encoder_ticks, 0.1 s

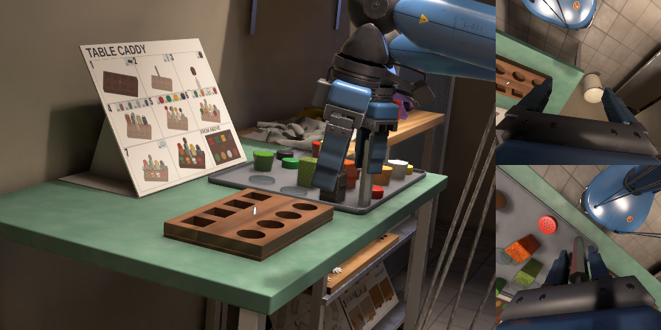R joints 6 -22 113 0 -91 -46, 293 -239 86, 0 0 -100, -64 76 0, 37. L joints 6 -33 134 0 -91 0, 267 238 174, 17 2 -98, -12 99 0, 94. Torso joints 830. Base. Camera 46 1284 422, 30 -93 -23, -94 -32 8
2120,1795,3329,2049,1018,1519,37,2122,1667,3576,2044,1015,2054,94,830,0,0,2048

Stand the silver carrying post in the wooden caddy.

2120,1793,3329,2049,1023,1519,37,2122,1667,3576,2044,1015,2053,94,830,0,0,2048
